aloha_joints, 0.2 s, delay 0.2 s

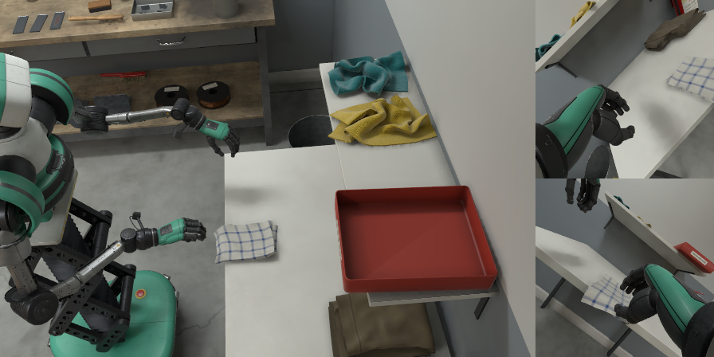R joints -2 22 -50 100 -73 -38 90, 423 -7 849, 66 13 -74, 72 17 67, 29, tips 15 25 124, 21 69 125, 4 69 125, -12 70 121, -27 71 109. L joints 10 33 -6 103 -139 54 172, 536 256 953, 25 -9 -96, -91 32 -26, 30, tips 15 -24 124, 21 -69 125, 4 -69 125, -12 -70 121, -27 -71 109. Torso joints 364. Base. Camera 671 -1042 2241, 0 67 -74, 100 -6 -6
[0.168, 0.573, -0.110, 1.804, -2.420, 0.942, 3.010, 0.31, 0.015, -0.024, 0.124, 0.021, -0.069, 0.125, 0.004, -0.069, 0.125, -0.012, -0.070, 0.121, -0.027, -0.071, 0.109, -0.043, 0.378, -0.871, 1.740, -1.281, -0.664, 1.577, 0.30, 0.015, 0.025, 0.124, 0.021, 0.069, 0.125, 0.004, 0.069, 0.125, -0.012, 0.070, 0.121, -0.027, 0.071, 0.109, 0.364, 0.000, 0.000, 0.000]

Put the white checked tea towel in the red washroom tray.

[0.165, 0.574, -0.109, 1.807, -2.420, 0.942, 3.010, 0.31, 0.015, -0.024, 0.124, 0.021, -0.069, 0.125, 0.004, -0.070, 0.125, -0.012, -0.070, 0.121, -0.027, -0.071, 0.109, -0.037, 0.360, -0.887, 1.669, -1.425, -0.686, 1.722, 0.43, 0.015, 0.017, 0.124, 0.021, 0.078, 0.125, 0.004, 0.077, 0.125, -0.012, 0.078, 0.121, -0.027, 0.079, 0.109, 0.364, 0.000, 0.000, 0.000]
